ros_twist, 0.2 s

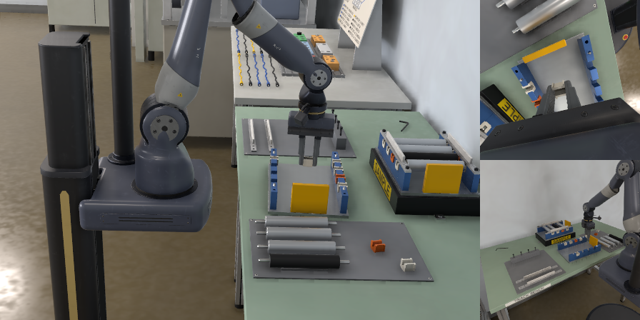R 417 33 115, 1 0 -100, -99 16 -1, 22. Base. Camera 181 -1448 756, 4 92 -40, 100 -3 4

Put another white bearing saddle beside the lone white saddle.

twist: {linear: {x: -0.136, y: 0.194, z: 0.001}, angular: {x: -0.02, y: 0.04, z: 0.15}}
gripper: {position: 0.000}
cmd_vel: {linear: {x: 0.000, y: 0.000}, angular: {z: 0.00}}
